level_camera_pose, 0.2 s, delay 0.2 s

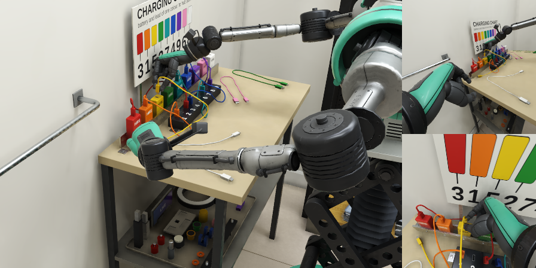R -110 619 1374, -33 84 -43, -85 -8 51, 1, tips 12 35 125, 16 57 126, 7 45 62, -10 43 56, -22 41 50. L -68 581 936, 20 78 60, 54 42 -73, 15, tips 15 -26 124, 15 -68 125, 6 -43 74, -10 -40 66, -21 -39 59. Base. Camera 744, 2 50 87, 100 -4 0
R473655594467584457415492551001t500500500i500500500m500500500r500500500l500500500 L483645484520578560554542427015t500500500i500500500m500500500r500500500l500500500 B500500500

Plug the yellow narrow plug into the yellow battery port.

R472655594467584457415493551000t504516496i503485495l501500501 Li499500500m500500499l501500499
